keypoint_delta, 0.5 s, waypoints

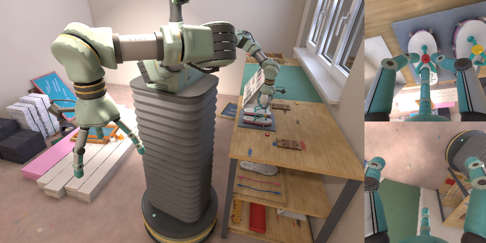R -191 317 398, 0 100 0, 48 0 88, 142, tips 0 -82 147, 71 41 147, -71 41 147. L 520 621 1209, 0 100 -1, 3 -1 -100, 24, tips 0 20 147, 17 -10 147, -18 -10 147. Base. Camera 709, -1 52 86, 100 3 0

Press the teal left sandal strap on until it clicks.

R500500500 L501497500499500515500499484t500492500i492504500m507504500
